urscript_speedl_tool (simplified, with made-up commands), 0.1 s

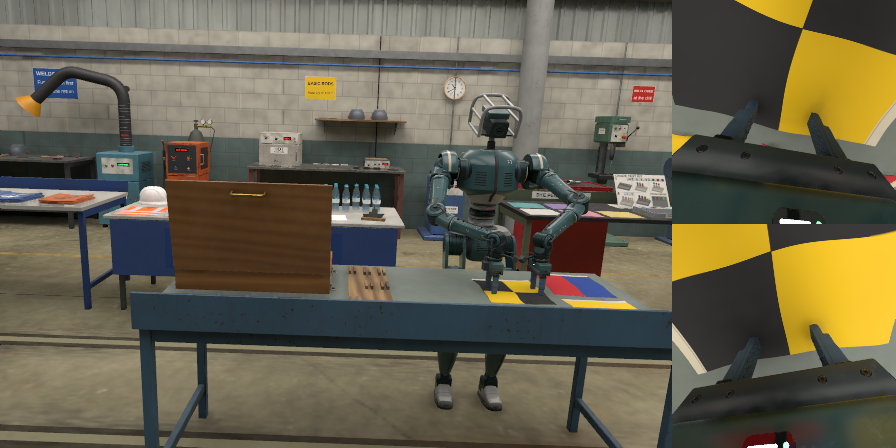R 666 659 1987, -1 100 1, 2 1 -100, 70. L 855 659 1984, 0 100 -1, -2 1 100, 70. Base. Camera 663, 1 20 98, 100 -3 0

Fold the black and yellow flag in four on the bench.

right: speedl(in_tool([0.000, 0.000, 0.000, 0.00, 0.00, 0.00]), a=5)
right: rq_move(93)
left: speedl(in_tool([0.001, 0.001, 0.020, 0.00, 0.00, 0.00]), a=5)
left: rq_move(92)
set_base([0.000, 0.000, 0.00])
